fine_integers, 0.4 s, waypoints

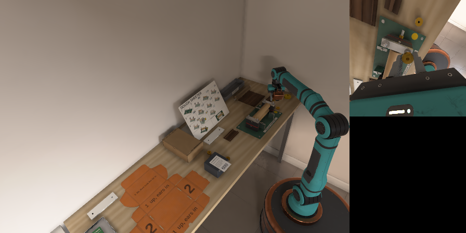R 376 -487 153, 0 0 -100, -96 -28 0, 29. Base. Camera 349 1047 1269, 39 -66 -64, -90 -41 -13
37562,-48665,15304,25062,-18882,44,2901,0,0,0

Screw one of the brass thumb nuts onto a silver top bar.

37620,-48550,14988,25081,-18877,31,2301,1,2,2
